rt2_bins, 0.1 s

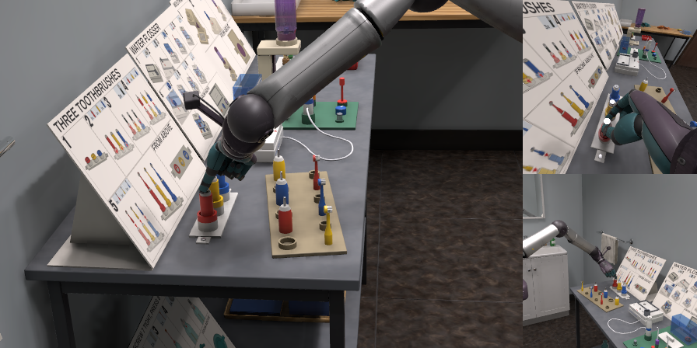R 750 -98 95, 48 -18 -86, -35 -94 -1, 1, tips 15 36 124, 16 60 125, 6 45 63, -10 43 56, -22 42 51. Base. Camera 817 1308 718, -11 -91 -40, -99 14 -5

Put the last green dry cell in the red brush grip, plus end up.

0 128 128 128 128 128 128 254 128 128 128 128 128 128 128 128 128 128 128 128 128 128 128 128 128 128
